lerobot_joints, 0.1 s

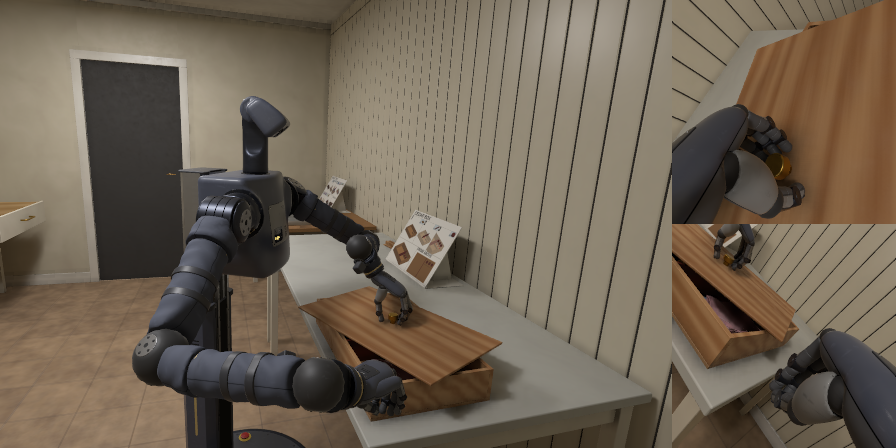R joints -1 54 16 89 110 -79 -71, 457 -406 132, 20 35 -91, 45 80 41, 0, tips 15 42 124, 21 51 126, 4 49 125, -12 51 121, -28 53 109. L joints 57 22 -77 119 25 -100 81, 454 9 115, 0 0 -100, -100 2 0, 36, tips 15 -21 124, 21 -72 125, 4 -73 125, -12 -73 122, -27 -75 109. Torso joints 713. Base. Camera 500 -1053 605, -19 96 -21, 98 21 4
{"right_j1.pos": -1.0, "right_j2.pos": 53.6, "right_j3.pos": 15.7, "right_j4.pos": 88.7, "right_j5.pos": 109.9, "right_j6.pos": -79.2, "right_j7.pos": -71.1, "right_grip.pos": 0, "right_thumb_x.pos": 14.6, "right_thumb_y.pos": 41.6, "right_thumb_z.pos": 123.5, "right_index_x.pos": 21.2, "right_index_y.pos": 51.4, "right_index_z.pos": 125.6, "right_middle_x.pos": 4.2, "right_middle_y.pos": 49.1, "right_middle_z.pos": 124.9, "right_ring_x.pos": -12.5, "right_ring_y.pos": 51.1, "right_ring_z.pos": 121.4, "right_little_x.pos": -27.8, "right_little_y.pos": 53.0, "right_little_z.pos": 109.5, "left_j1.pos": 56.6, "left_j2.pos": 21.8, "left_j3.pos": -77.1, "left_j4.pos": 119.2, "left_j5.pos": 24.5, "left_j6.pos": -100.5, "left_j7.pos": 81.4, "left_grip.pos": 38, "left_thumb_x.pos": 15.2, "left_thumb_y.pos": -21.3, "left_thumb_z.pos": 124.4, "left_index_x.pos": 20.9, "left_index_y.pos": -72.3, "left_index_z.pos": 125.4, "left_middle_x.pos": 4.2, "left_middle_y.pos": -72.6, "left_middle_z.pos": 125.1, "left_ring_x.pos": -12.3, "left_ring_y.pos": -72.9, "left_ring_z.pos": 121.5, "left_little_x.pos": -27.2, "left_little_y.pos": -75.2, "left_little_z.pos": 108.7, "t1.pos": 713.4, "forward.pos": 0.0, "left.pos": 0.0, "turn_left.pos": 0.0}

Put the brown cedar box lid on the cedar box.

{"right_j1.pos": -1.0, "right_j2.pos": 53.7, "right_j3.pos": 15.7, "right_j4.pos": 88.7, "right_j5.pos": 109.9, "right_j6.pos": -79.2, "right_j7.pos": -71.1, "right_grip.pos": 0, "right_thumb_x.pos": 15.0, "right_thumb_y.pos": 43.0, "right_thumb_z.pos": 123.1, "right_index_x.pos": 21.6, "right_index_y.pos": 48.9, "right_index_z.pos": 124.9, "right_middle_x.pos": 3.9, "right_middle_y.pos": 49.3, "right_middle_z.pos": 124.7, "right_ring_x.pos": -12.5, "right_ring_y.pos": 51.7, "right_ring_z.pos": 121.4, "right_little_x.pos": -27.7, "right_little_y.pos": 53.3, "right_little_z.pos": 109.5, "left_j1.pos": 56.7, "left_j2.pos": 22.2, "left_j3.pos": -76.9, "left_j4.pos": 119.4, "left_j5.pos": 24.7, "left_j6.pos": -100.4, "left_j7.pos": 81.2, "left_grip.pos": 37, "left_thumb_x.pos": 15.7, "left_thumb_y.pos": -21.2, "left_thumb_z.pos": 124.7, "left_index_x.pos": 21.4, "left_index_y.pos": -72.4, "left_index_z.pos": 125.6, "left_middle_x.pos": 4.2, "left_middle_y.pos": -72.1, "left_middle_z.pos": 125.0, "left_ring_x.pos": -12.3, "left_ring_y.pos": -72.9, "left_ring_z.pos": 121.5, "left_little_x.pos": -27.1, "left_little_y.pos": -75.3, "left_little_z.pos": 108.7, "t1.pos": 713.4, "forward.pos": 0.0, "left.pos": 0.0, "turn_left.pos": 0.0}
